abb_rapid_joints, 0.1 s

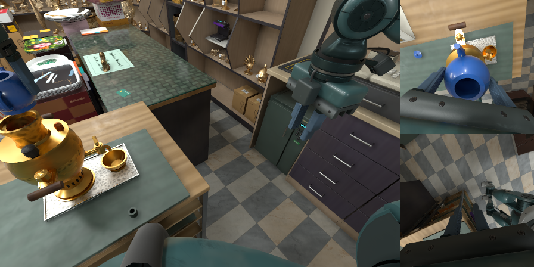R joints 135 71 -118 127 110 -94 137, 334 -289 285, 0 0 -100, -99 -10 0, 26. L joints 111 43 -94 73 101 -105 26, 535 298 342, 0 1 -100, -8 -100 -1, 91. Torso joints 482. Base. Head -13 44. Camera 109 -19 544, 70 -17 -70, -23 -97 0
T_ROB_R: MoveAbsJ [135.5,70.7,-118.2,126.6,110.4,-94.2,137.1], vmax, fine, tool0;
T_ROB_R: g_MoveTo 25.7;
T_ROB_L: MoveAbsJ [110.9,42.9,-93.9,72.6,100.9,-104.7,25.7], vmax, fine, tool0;
T_ROB_L: g_MoveTo 90.7;
Set_torso [481.9];
Set_base [0.0,0.0,0.0];
Set_head [-13.4,44.0];

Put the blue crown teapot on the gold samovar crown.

T_ROB_R: MoveAbsJ [135.5,70.7,-118.2,126.7,110.3,-94.3,137.1], vmax, fine, tool0;
T_ROB_L: MoveAbsJ [111.0,43.2,-93.7,73.0,100.8,-104.5,26.0], vmax, fine, tool0;
T_ROB_L: g_MoveTo 80.9;
Set_base [0.0,0.1,0.0];
Set_head [-13.3,44.0];
